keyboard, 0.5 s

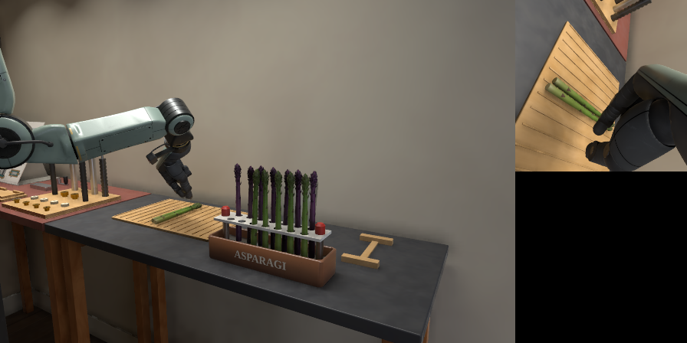R -209 253 1031, 34 90 27, -66 3 75, 3, tips 19 40 149, 22 72 151, 8 52 90, -13 48 80. Base. Camera 354, 0 18 98, 100 0 0

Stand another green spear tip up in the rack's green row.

> a24 f24 w61 k12 q7 j14
